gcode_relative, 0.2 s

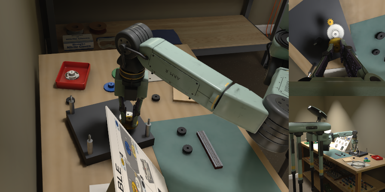R 705 9 76, 0 0 -100, -97 26 0, 17. Base. Camera 880 662 703, -24 -74 -63, -96 25 7

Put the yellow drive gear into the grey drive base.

G91 G1 X0.0 Y-0.1 Z-4.6 A0.0 B0.0 C0.0 S0.0
